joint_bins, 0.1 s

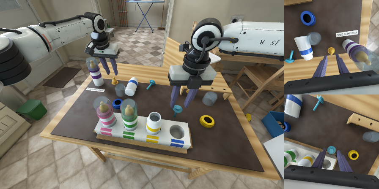R joints 107 38 -101 106 -77 86 -115, 436 -150 962, 0 1 -100, 1 -100 -1, 46. L joints 97 14 -101 41 98 -79 18, 682 171 948, 19 -4 -98, 16 99 -1, 36. Torso joints 340. Base. Head 0 46. Camera 151 0 1310, 70 0 -72, 0 -100 0

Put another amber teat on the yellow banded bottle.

126 128 127 128 126 126 128 17 128 128 128 128 128 128 128 72 128 128 128 128 128 128
